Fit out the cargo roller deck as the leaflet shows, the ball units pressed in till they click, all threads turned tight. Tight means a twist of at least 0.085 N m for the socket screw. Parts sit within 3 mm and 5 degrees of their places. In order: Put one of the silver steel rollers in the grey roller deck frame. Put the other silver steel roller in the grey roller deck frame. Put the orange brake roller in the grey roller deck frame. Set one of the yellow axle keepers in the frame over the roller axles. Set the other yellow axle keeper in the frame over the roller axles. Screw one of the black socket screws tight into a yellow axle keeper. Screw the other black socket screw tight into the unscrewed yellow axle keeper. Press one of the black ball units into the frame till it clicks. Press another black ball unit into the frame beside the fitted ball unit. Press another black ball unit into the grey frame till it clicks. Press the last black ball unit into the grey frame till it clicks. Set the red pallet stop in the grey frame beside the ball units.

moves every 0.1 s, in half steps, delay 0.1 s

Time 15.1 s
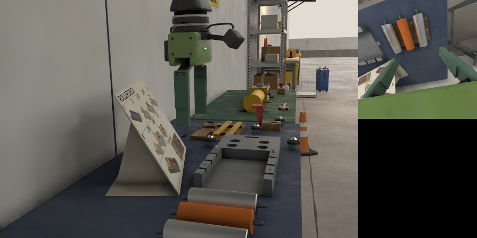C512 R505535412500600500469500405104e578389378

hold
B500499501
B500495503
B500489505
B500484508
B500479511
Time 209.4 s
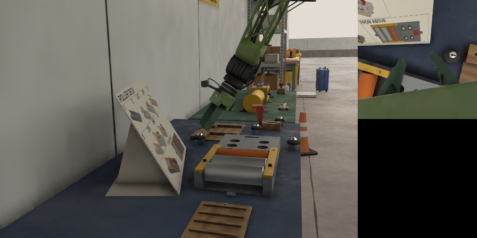C512 R518576565441580494488498599061e595435510

R501512593499530525500
R503512568501522518500
R501512543501514510500
R499508517500508506500
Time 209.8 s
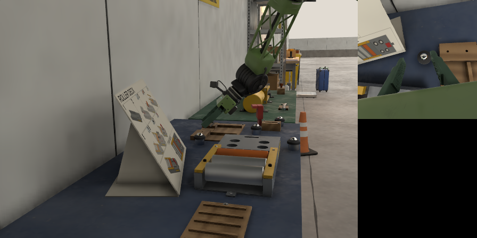C512 R519578585428569507510500599061e600443520

hold
hold
R499498499
hold
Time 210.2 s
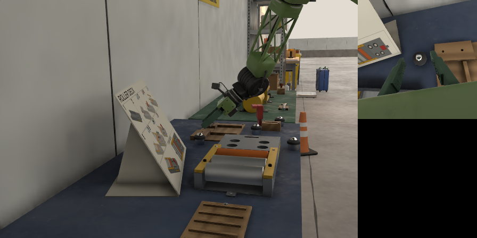C512 R519579588426567510514500599061e600445521

hold
R487510501
R473522503
R471532504
R480536502
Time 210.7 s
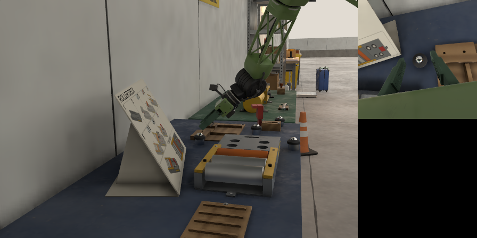C512 R516582588426567510514500599061e598447522

R489536502
R493530501
R499518501
R500512500
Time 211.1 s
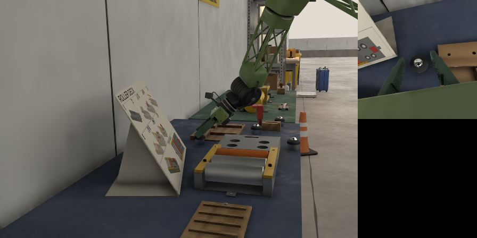C512 R513589588426567510514500599061e595453524

R500506500
hold
hold
R500498500500500500475
hold
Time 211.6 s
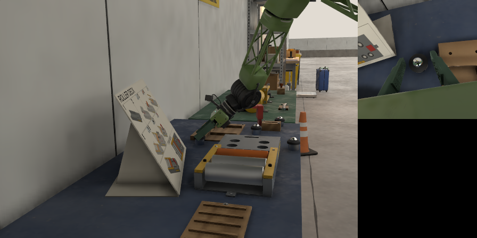C512 R513591588426567510514500599061e594454525

R500500500
hold
hold
hold
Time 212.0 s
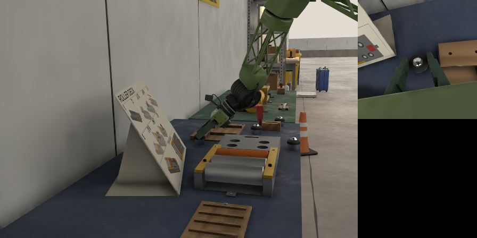C512 R513591588426567510514500599044e594454525

hold
hold
R500482500
R503464494
R518448470
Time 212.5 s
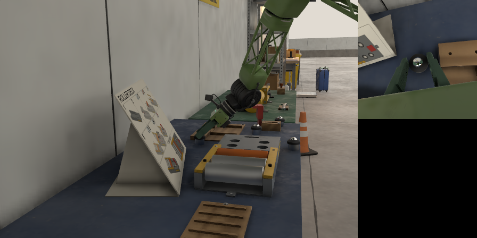C512 R513590588426567510514500599044e594453524

R532446443
R542452427499498501500
R548466419
R549478414
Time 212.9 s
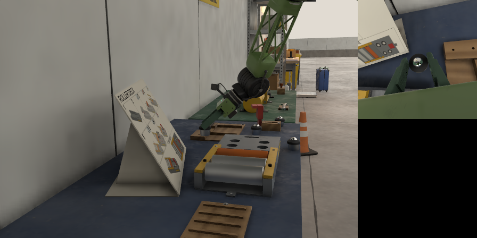C512 R519578578426567510513500599044e599440517

R549482412
R551490413
R551498416500500500500
R544506424
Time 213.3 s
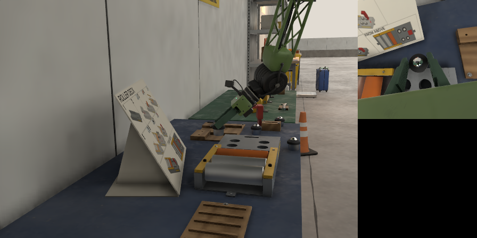C512 R530574559426566510513501599044e603429509

R535512438501500499500
R522520461
R509522483
hold
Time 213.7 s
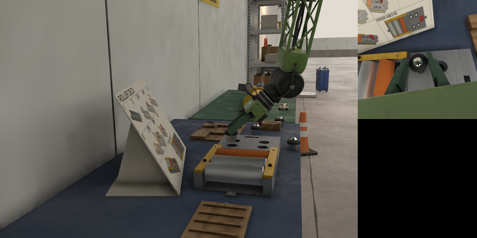C512 R537577545426567511514499599044e604426506

R500504500
hold
R500500500
R501500499
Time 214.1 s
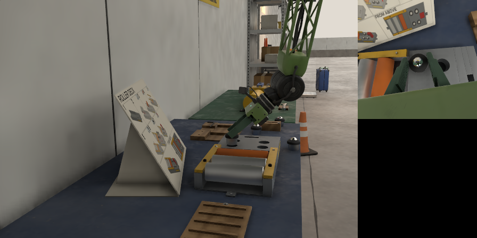C512 R537579545426567510514500599044e603427507

R500506500
R500516500499500499500
R500520500
R500520500
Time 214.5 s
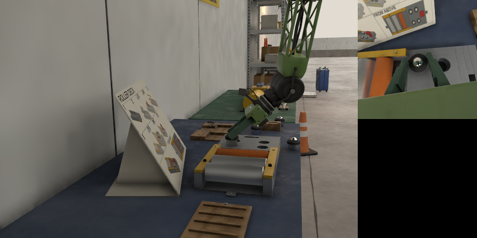C512 R537581545427567510514500599044e603428508

R500524500
R500522500
R500518500
R500514500
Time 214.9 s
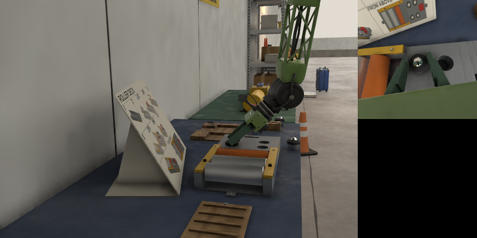C512 R538586545427567510514500599044e601432511

R500520500
R500524500
hold
hold
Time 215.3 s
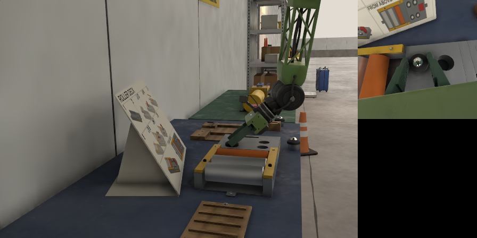C512 R538586545425566510513500599044e601433512

R500510500
R500498500
R501496499
hold
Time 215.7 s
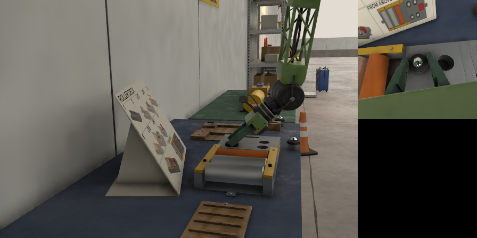C512 R538586545426567510513500599044e601433511

hold
R500498500500500500510
R500500500500500500507
hold
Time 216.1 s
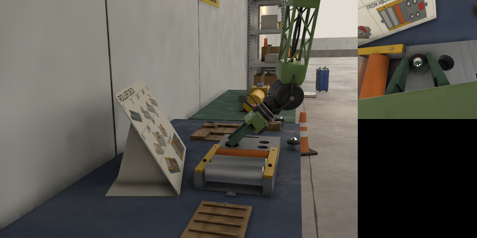C512 R538586545427567510513500599046e601432511

hold
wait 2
R503482500
R507466502500504500500
R532462503499514499500
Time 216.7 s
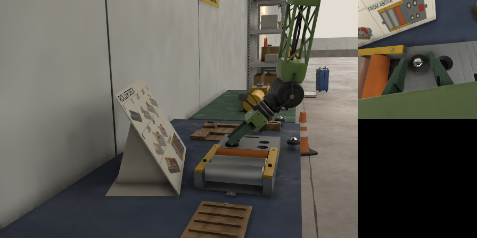C512 R538583545427567510514500599051e602431510

R559474505496526498510
R576486509496532498500
R582498509497534497500
R582504509499534496500
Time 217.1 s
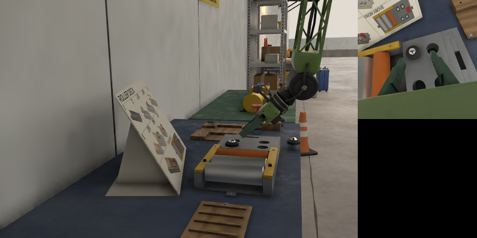C512 R551578546431568523533502594061e609424507

R582506509499534496500
R580508511500534494500
R573506509500530494500
R555502504500522494500
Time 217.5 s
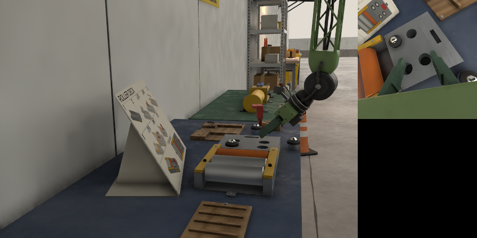C512 R571580548442571541558501581061e616420507

R535500503499514496500
R515500502500508497500
R506500500
hold
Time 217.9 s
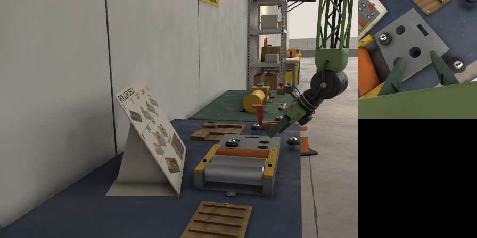C512 R576580549447572544564500577061e617420507

hold
B500500499
B499501489
B499502472
B499503458
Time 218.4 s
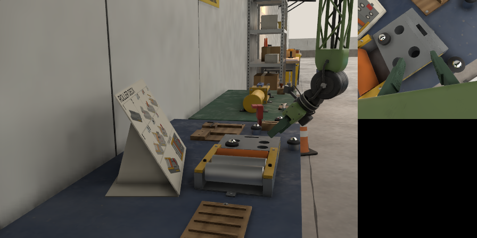C512 R580580551448572546566500575061e621420508

B498503454
B498503462
B499502480
hold
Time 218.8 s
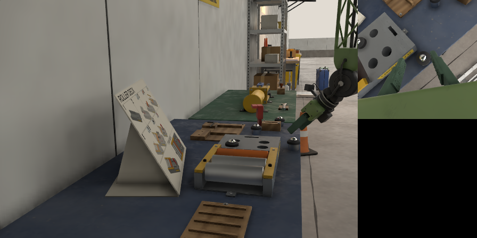C512 R599580560453572551574500568061e633420513

hold
hold
hold
hold
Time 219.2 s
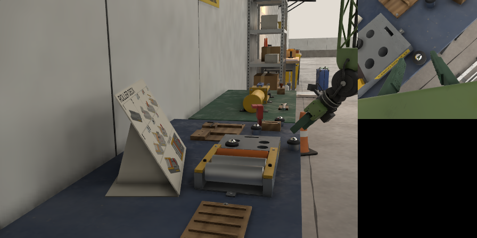C512 R600580560454572552574500567061e634420513

R490510509
R482522519
R481532520
R487536515
R492534510
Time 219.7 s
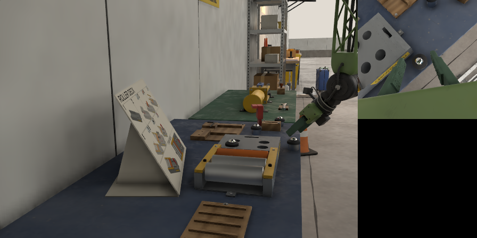C512 R597584564454572552574500567061e631424516

R497530506
R499520501
R500512500
R500506500
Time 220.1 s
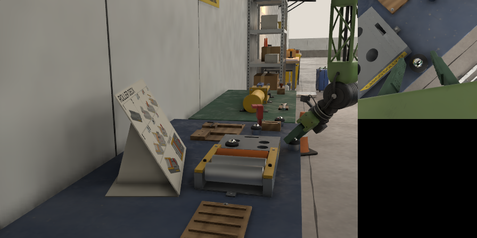C512 R596590565454572552574500567061e629430521

R500502500
hold
R500500500500500500475
R500500500
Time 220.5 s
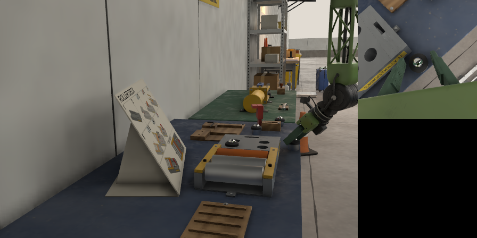C512 R596591565454572552574500567061e629430522

hold
hold
hold
hold
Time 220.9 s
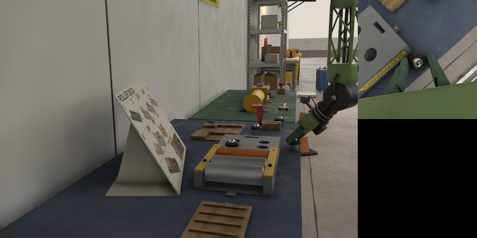C512 R596591565454572552574500567044e629430522

hold
hold
R500482500
R497460500
R480436496500498500500
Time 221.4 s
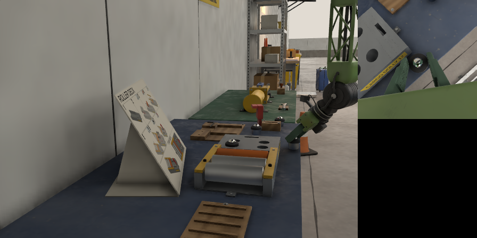C512 R596589565454572552574500567044e629429521

R459424497500494500500
R435430494500492500500
R420444492499492501500
R407460493500490500500
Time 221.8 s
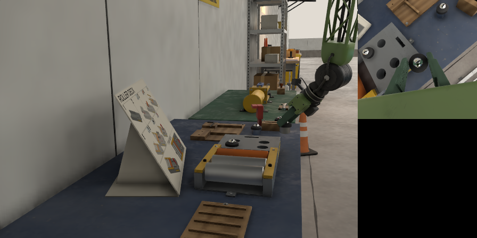C512 R585574564452572549571500570044e628417508

R404470493500490500500
R401482493501490501500
R400492491501490501500
R401506490500492500500
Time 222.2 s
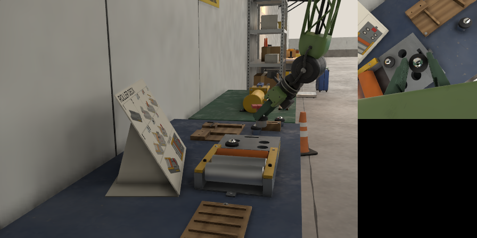C512 R564568563448572546566500575044e617414499

R406518491500492500500
R425534495501494501500
R449542498501496501500
R475540499
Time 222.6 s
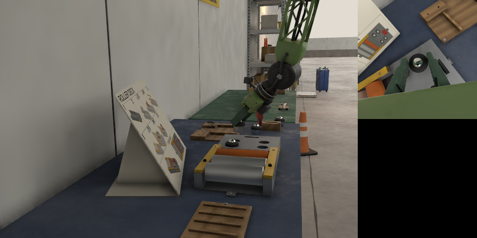C512 R545574561446572543562500578044e604420498

R493528498
R501512499
hold
R500500500
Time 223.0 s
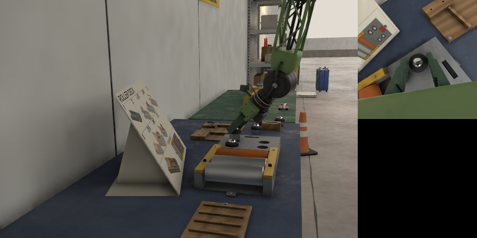C512 R543579561445572543561500579044e600425502

hold
hold
R500506500
R500514500500500503500
R500520500
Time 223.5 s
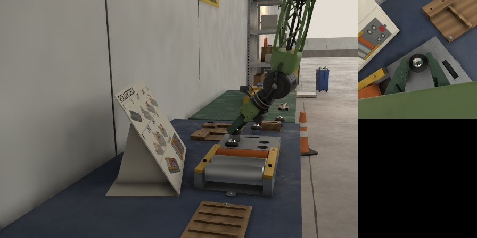C512 R543580561445572543561500579044e600425502

R503522500
R500524500
R500522500
R500518500
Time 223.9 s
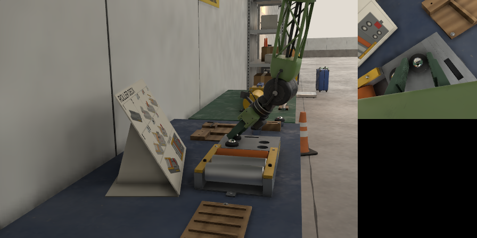C512 R543585561444571543561501579044e598429505

R500516500
R500520500
R500524500
R500524500
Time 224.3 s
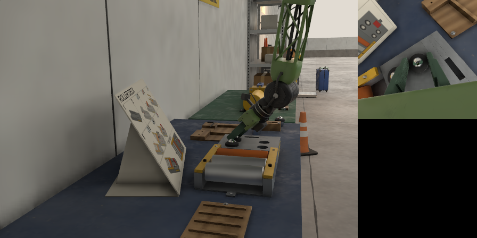C512 R543586561444570544562500579044e597431506

R500524500
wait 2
R500510500
R501500499
R501496499
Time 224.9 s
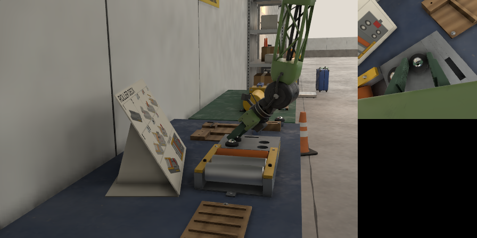C512 R543586561444570544562500579044e597431506

hold
hold
R500498500500500500510
R500500500500500500507
